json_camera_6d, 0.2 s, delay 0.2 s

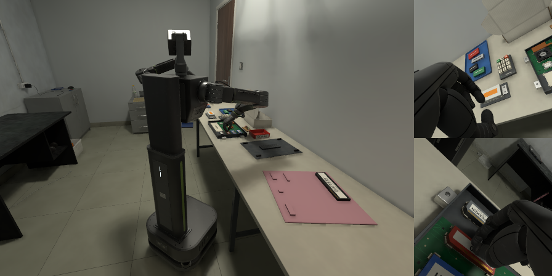R 158 -57 1446, -2 91 41, -98 7 -20, 0, tips 13 39 102, 19 44 104, 6 43 103, -8 34 49, -18 33 44. L -125 -441 1549, -1 91 41, -85 20 -48, 5, tips 15 -27 91, 15 -52 92, 5 -36 62, -8 -33 55, -17 -33 50. Base. Camera 572, 1 -91 -41
{"right": {"position": [0.158, -0.057, 1.446], "rotation": [0.215, 0.402, -0.890, -0.976, 0.074, -0.203], "gripper": 0.000, "thumb": [0.013, 0.039, 0.102], "index": [0.019, 0.044, 0.104], "middle": [0.006, 0.043, 0.103], "ring": [-0.008, 0.034, 0.049], "little": [-0.018, 0.033, 0.044]}, "left": {"position": [-0.125, -0.441, 1.549], "rotation": [0.520, 0.356, -0.776, -0.854, 0.201, -0.480], "gripper": 0.005, "thumb": [0.015, -0.027, 0.091], "index": [0.015, -0.052, 0.092], "middle": [0.005, -0.036, 0.062], "ring": [-0.008, -0.033, 0.055], "little": [-0.017, -0.033, 0.050]}, "base": [0.000, 0.000, 0.000]}

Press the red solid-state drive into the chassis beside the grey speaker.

{"right": {"position": [0.159, -0.076, 1.439], "rotation": [0.216, 0.404, -0.889, -0.976, 0.076, -0.202], "gripper": 0.006, "thumb": [0.012, 0.031, 0.105], "index": [0.020, 0.049, 0.106], "middle": [0.006, 0.048, 0.105], "ring": [-0.008, 0.034, 0.054], "little": [-0.018, 0.032, 0.049]}, "left": {"position": [-0.124, -0.441, 1.550], "rotation": [0.520, 0.356, -0.776, -0.854, 0.200, -0.481], "gripper": 0.005, "thumb": [0.015, -0.027, 0.091], "index": [0.015, -0.051, 0.092], "middle": [0.005, -0.036, 0.062], "ring": [-0.008, -0.033, 0.055], "little": [-0.017, -0.033, 0.050]}, "base": [0.000, 0.000, 0.000]}
